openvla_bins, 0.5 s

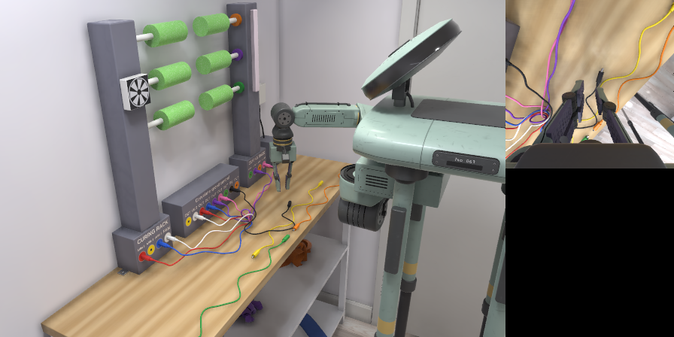R 102 53 1527, 3 90 43, 100 -6 5, 19. Base. Camera 753, -3 -92 -40

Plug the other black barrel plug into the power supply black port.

144 148 135 129 165 144 41 128 128 128
